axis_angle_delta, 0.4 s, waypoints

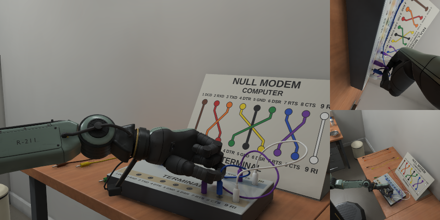R 118 -619 93, -61 -75 -27, 77 -64 4, 0, tips 22 49 129, 25 63 131, 8 52 83, -13 48 74. Base. Camera -465 -399 326, 97 -17 -17, -17 -99 0

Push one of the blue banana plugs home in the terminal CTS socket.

position: 0.0 0.0 -1.7; gripper: 0.0; thumb: 0.3 1.7 -1.1; index: 0.4 -1.6 -1.1; middle: 0.0 0.0 -0.5; ring: 0.0 0.2 -0.5
base: 0.0 0.0 0.0
